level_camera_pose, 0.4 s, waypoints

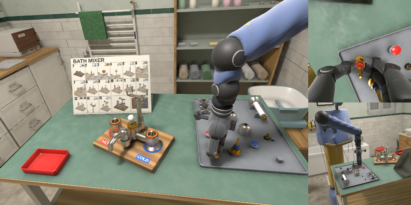R 191 518 459, 0 100 1, 50 -1 87, 19, tips 0 -21 176, 15 20 178, -15 21 178. Base. Camera 552, -3 54 84, 100 6 0
R548629365500600501550499587019t500500500i500500500m500500500 B500500500

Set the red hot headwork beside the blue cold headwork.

R548629365500600501550499587029t500495500i500506500m500506500
